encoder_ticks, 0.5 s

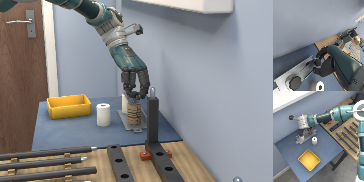R joints -43 133 28 99 85 -82 121, 532 -390 901, -1 0 -100, 12 -99 0, 37, tips 15 21 124, 23 72 125, 6 72 125, -10 40 66, -22 39 59. Torso joints 563. Base. Camera 8 -1205 1197, 52 80 -29, 84 -55 0
1561,3562,2361,3171,3011,1119,3426,37,15,21,124,23,72,125,6,72,125,-10,40,66,-22,39,59,563,0,0,2048

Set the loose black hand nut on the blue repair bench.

1560,3562,2360,3169,3016,1114,3427,24,15,26,124,24,67,125,6,68,125,-10,40,66,-21,39,59,563,0,0,2047
